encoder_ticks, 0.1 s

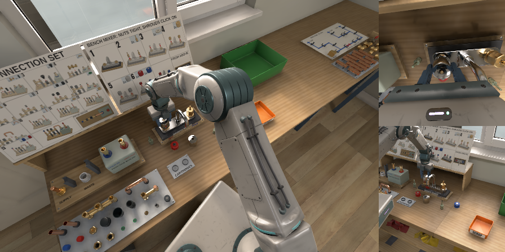R joints -63 56 16 77 -18 49 10, 242 591 103, -1 1 -100, 96 -28 -1, 47. Torso joints 589. Base. Head 41 58. Camera -24 196 797, 40 35 -85, 66 -75 0
1333,2691,2235,2927,1846,2600,2162,47,589,0,0,2048,2516,2707

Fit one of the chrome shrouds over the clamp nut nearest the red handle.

1331,2706,2231,2929,1843,2583,2165,37,589,0,0,2048,2515,2707
